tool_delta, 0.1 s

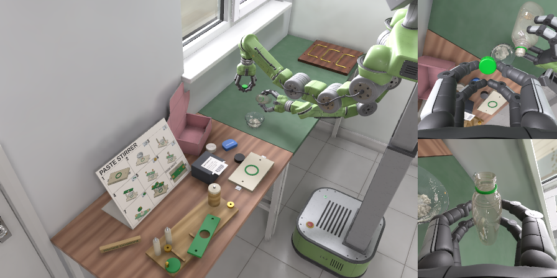R 301 1159 1627, -74 19 65, 23 -83 50, 40, tips 18 -28 146, 18 28 146, -18 28 146, -18 -28 146. L 186 1044 1561, 0 100 0, 100 0 -7, 25, tips 18 21 146, 18 -20 146, -18 -7 142, -18 7 142. Base. Camera 1275, 0 67 75, 100 0 0

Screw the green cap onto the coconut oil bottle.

R491499502510500526485t500529489i500460482m500460482r500540482 L500500500500500500485t500490497i500515495m500501500r500499500 B500500500
